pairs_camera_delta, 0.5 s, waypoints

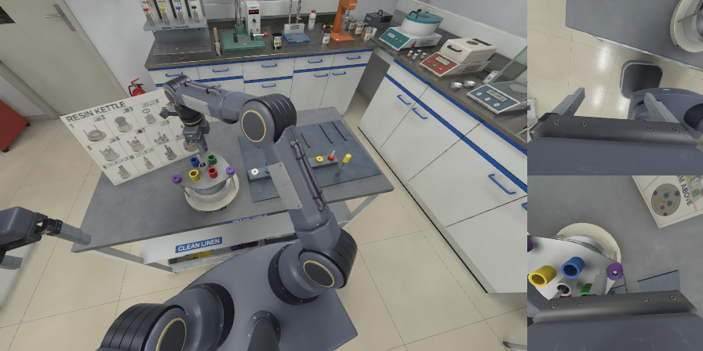R -236 -112 683, 0 58 82, 1 -82 58, 28. L -427 149 350, 0 57 82, 93 -31 22, 110. Base. Head -22 55. Camera 659, 0 -57 -82

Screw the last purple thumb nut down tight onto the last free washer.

R: position x=+0 y=+0 z=+0 rotation rx=-0.1 ry=+29.6 rz=+42.2 grip=-28 | L: position x=+0 y=+0 z=+0 | base forward=+0 left=+0 turn_left=+0.0
